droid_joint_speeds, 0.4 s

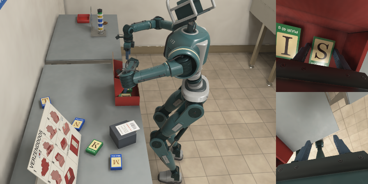R joints 66 51 -69 108 77 -98 54, 433 -234 913, -2 -1 -100, 0 -100 1, 65. L joints 76 22 -103 108 57 -81 107, 405 48 820, 25 7 -96, 24 -97 0, 68. Torso joints 395. Base. Camera 129 1567 1985, 9 -79 -61, -99 -15 4

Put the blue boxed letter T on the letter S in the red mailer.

[0.00, 0.00, 0.00, 0.00, 0.00, 0.00, 0.00, 0.40, 0.02, 0.01, 0.02, 0.02, 0.02, -0.02, 0.00, 0.38, 0.000, 0.000, 0.000, 0.000]
